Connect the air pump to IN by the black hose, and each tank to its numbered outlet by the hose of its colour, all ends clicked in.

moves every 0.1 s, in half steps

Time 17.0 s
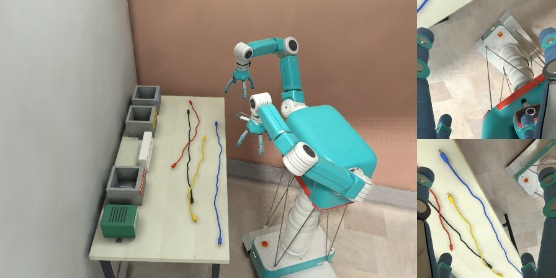C543 R544765635499600500531500405126t500427623i572500623m500572623r428500623e603726675 L558770543500600500470500595126t500573623i573500623m500427623r427500623e589730479

R502498501 L502498501t500499500i498500500m500502500r502500500
Lt500495500i494500501m500506501r506500501
Lt500478505i478500505m500522505r522500505
Lt500465506i478500505m500522505r522500505
Lt500465503i478500503m500522503r522500503
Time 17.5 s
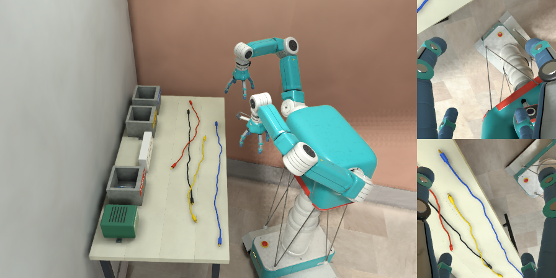C543 R544765635499600500531500405126t500427623i572500623m500572623r428500623e603727675 L558770543500600500470500595096t500553628i557500627m500443627r443500627e589730479

Lt500462495i478500501m500522501r522500501
Lt500461487i478500499m500522499r522500499
Lt500464480i479500497m500521497r521500497
Lt500469473i479500496m500521496r521500496
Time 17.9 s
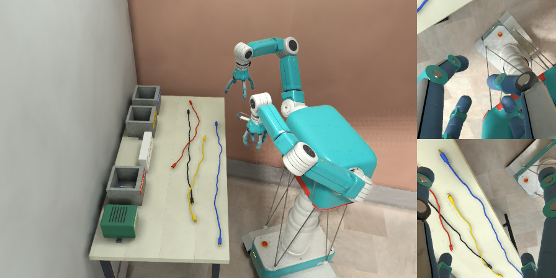C543 R544765635499600500531500405126t500427623i572500623m500572623r428500623e603727675 L558770543500600500470500595023t500504617i531500627m500469627r469500627e589730479

Lt500476475i485500496m500520494r515500496
Lt500482480m500520492
Lt500490485m500519491
Lm500518489
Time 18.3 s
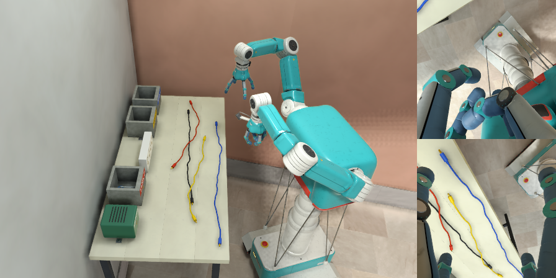C543 R544765635499600500531500405126t500427623i572500623m500572623r428500623e603727675 L558770543500600500470500595000t500479591i517500623m500490620r483500623e589730479

Lm500517489
Lm500516488
Lm500515487
L502494501m500515487
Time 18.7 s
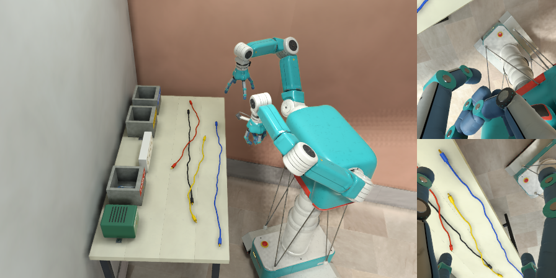C543 R544765635499600500531500405126t500427623i572500623m500572623r428500623e603727675 L558770543500600500470500595000t500479587i517500623m500498614r483500623e589730479

Lm500514487
Lm500514486
L503498499m500513486
Lm500513486
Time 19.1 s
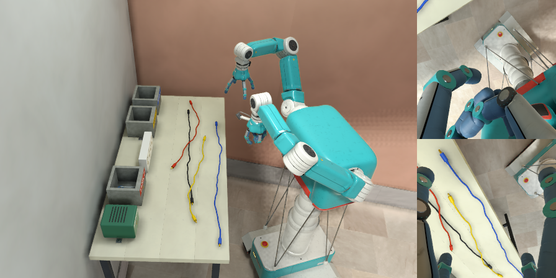C543 R544765635499600500531500405126t500427623i572500623m500572623r428500623e603727675 L558769543500600500470500595000t500479585i517500623m500502607r483500623e589730479

Rt500505500i498500499m500498499r502500499 Lm500512486
Rt500511503i487500503m500487503r513500503 Lm500512486
Rt500534506i478500505m500478505r522500505 Lm500511486
Rt500535504i478500504m500478504r522500504 Lm500511486
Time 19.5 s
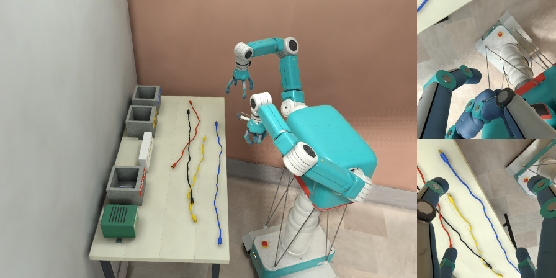C543 R544765635499600500531500405095t500449628i558500627m500558627r442500627e603727675 L558769543500600500470500595000t500479584i517500623m500503603r483500623e589730479

Rt500537499i478500502m500478502r522500502 Lm500511486
Rt500539489i478500500m500478500r522500500 Lm500511486
Rt500537483i478500498m500478498r522500498 Lm500510486
Rt500533475i479500496m500479496r521500496 Lm500510486
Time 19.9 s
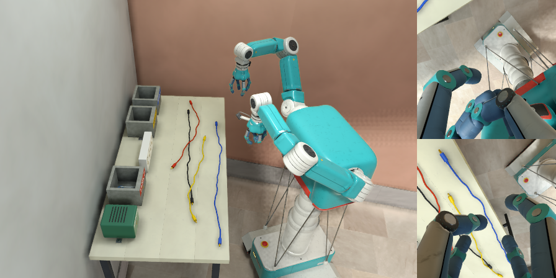C543 R544765635499600500531500405021t500497616i532500627m500532627r468500627e603727675 L558769543500600500470500595000t500478583i517500623m500503601r483500623e589730479

Rt500526474i481500496m500479495r519500496 Lm500510486
Rt500520478m500480493 Lm500510486
Rt500514484m500481491 Lm500510486
Rt500507489m500482490 Lm500510486
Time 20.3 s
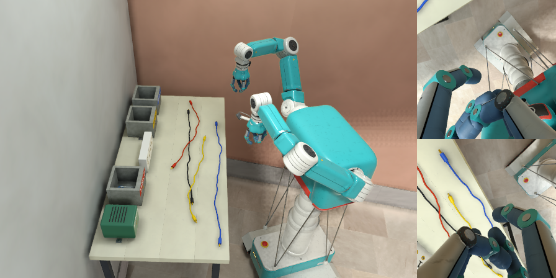C543 R544765635499600500531500405000t500522591i517500624m500510619r483500624e603727675 L558769543500600500470500595000t500477582i517500623m500503600r483500623e589730479

Rm500483489
Rm500484488
Rt500502496m500485488
R502496501m500485487
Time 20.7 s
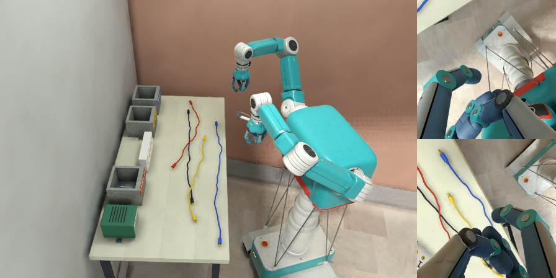C543 R544765635499600500531500405000t500521587i517500623m500502612r483500623e603727675 L558769543500600500470500595000t500477582i517500623m500504599r483500623e589730479

R503494499t500502497m500486487 Lm500510486
Rm500486487 Lm500509486
Rm500487486 Lm500509486
Rm500487486
Rm500488486 Lm500509487
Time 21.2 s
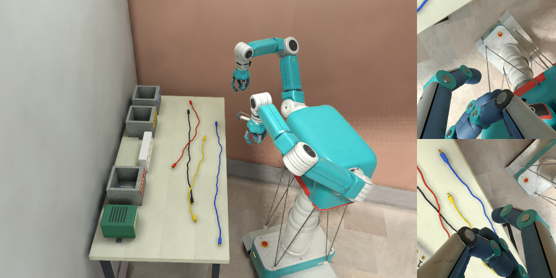C543 R544765635499600500531500405000t500521585i517500623m500498605r483500623e604726675 L558769543500600500470500595000t500477581i517500623m500504598r483500623e589730479

R502494501m500488486 L502494501
R502482501m500489486e507478495 L502482501e497492501
R502468501m500489486e513456491 L502466501m500509487e496480500
R502456501m500489486e513444488 L503454499e497468501
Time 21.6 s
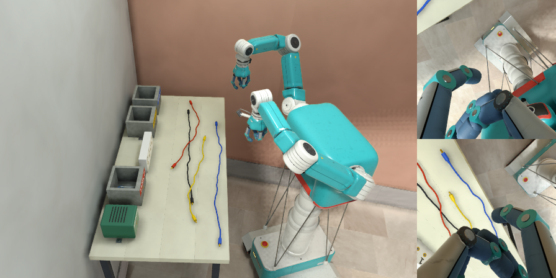C543 R544761635499600500531500405000t500521584i517500623m500497602r483500623e605721674 L558765543500600500470500595000t500477581i517500623m500505597r483500623e589728480

R502446501m500490486e511444488 L502446501e500464504
R502448501m500490486e510448489 L502450501e500464504
R502456501e508452493 L502458501e501466503
R500460500m500490486e504456496 L500460500e499466502
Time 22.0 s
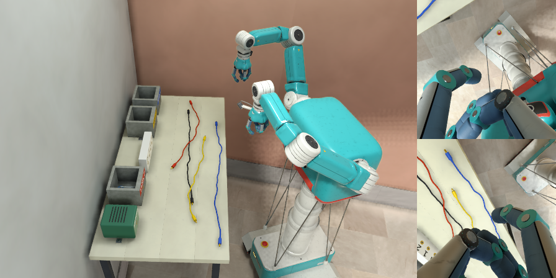C543 R545749635499600500531500405000t500522582i517500623m500497600r483500623e607710671 L558754543500600500470500595000t500477581i517500623m500505596r483500623e589720480

R500460500m500490486e504456496 L500458500e500466500
R502460501m500490486e504456496 L502460501e500466500
R503458499t500501503m500490486e504456496 L502460501e500466500
R503460499m500490486e504454496 L502460501e500466500
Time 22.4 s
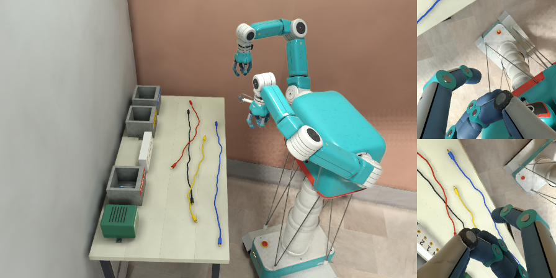C543 R545741635499600500531500405000t500523582i517500623m500496599r483500623e608700670 L558745543500600500469500595000t500477581i517500623m500505597r483500623e589712481

R500460500m500491486e505452494 L500460500e498466499
R500462500e505452494 L500462500e498466499
R500472500m500491487e504458496 L500472500e496472498
R502486501e504474497 L502486501e495488497
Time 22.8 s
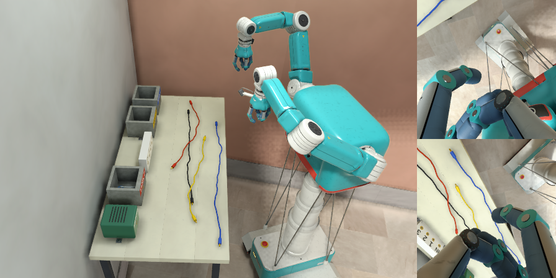C543 R544734635499600500531500405000t500523581i517500623m500496597r483500623e609689669 L558739543500600500469500595000t500477581i517500623m500505597r483500623e589705480

Re504492497
Rm500491488
hold
hold
hold
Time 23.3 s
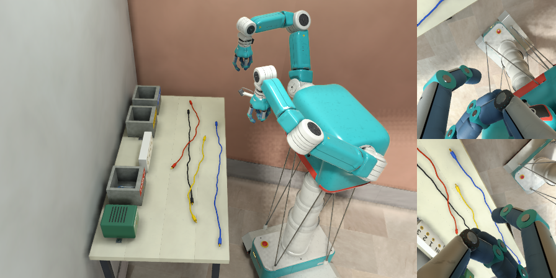C543 R544734635499600500531500405000t500523581i517500623m500495597r483500623e609688668 L558739543500600500470500595000t500477580i517500623m500505597r483500623e588705480

B500500496
Rm500491488 B500500487
B500500474
Rm500491488 B500499462
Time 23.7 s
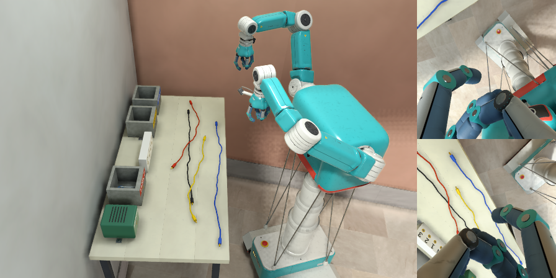C543 R547734638500600500528500404000t500523581i517500623m500495596r483500623e613688669 L557739546500600500473500596000t500477581i517500623m500505597r483500623e586705482

B500498454
R501498503m500491487 L499498502 B500497445
B501496436
B501495430
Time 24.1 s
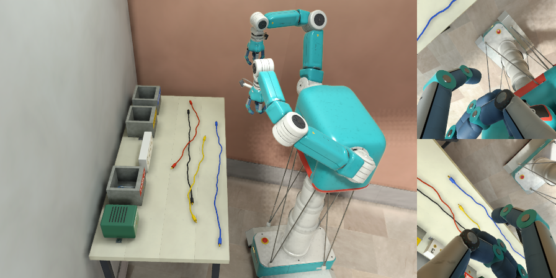C543 R563734652500600500512500401000t500523581i517500623m500495597r483500623e632689671 L558739559500600500489500599000t500477580i517500623m500505596r483500623e575705491

B501492429
R500498500 L500498500 B500490426
B500488425
B500486426
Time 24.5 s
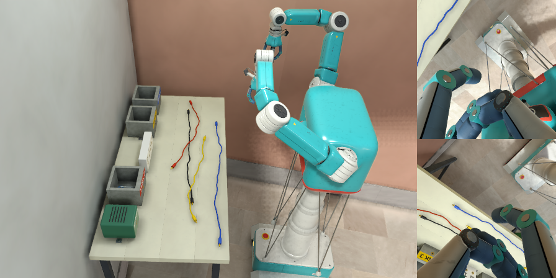C543 R587734666500600500489500401000t500523581i517500623m500495596r483500623e659689669 L561739577500600500512500599000t500477580i517500623m500505597r483500623e562705507

B500484430
B500482434
L500498500 B501480436
B501478444
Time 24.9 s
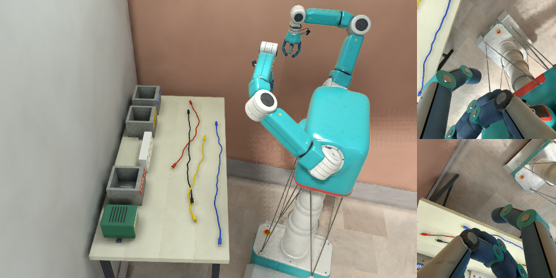C543 R611734674500600501469500405000t500523581i517500623m500495597r483500623e682689662 L567739592500600500532500595000t500477580i517500623m500505596r483500623e554705523

B502476452
B503475456
B504474467
R497498501 B504473484
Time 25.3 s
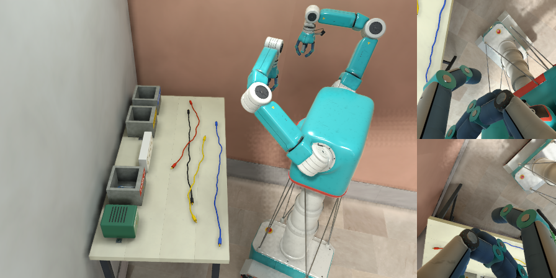C543 R627734676500600501456500410000t500523581i517500623m500495597r483500623e696689655 L573739601500600500544500590000t500477580i517500623m500505596r483500623e550705534

L496498498
B509472503
B520472509
R498500504 B533472528
